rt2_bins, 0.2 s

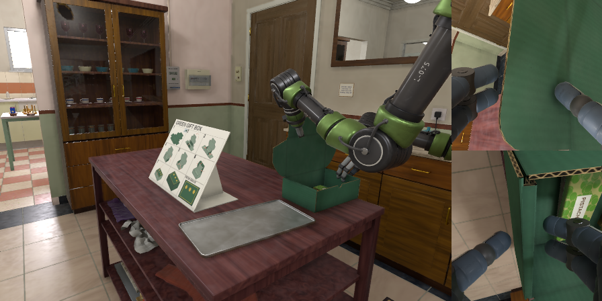R 528 -117 70, 33 21 -92, -9 98 20, 28, tips 0 -23 146, 12 22 147, -12 23 146. L 633 69 282, 60 -70 -39, -55 -1 -84, 49, tips 0 34 145, 12 -32 146, -12 -32 146. Base. Camera -118 848 431, 83 -51 -24, -53 -85 1

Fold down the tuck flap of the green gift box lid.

0 128 128 128 128 128 128 215 128 132 128 128 125 128 128 126 128 126 128 126 129 124 128 172 128 125 128 128 130 128 128 131 128 128 128 128
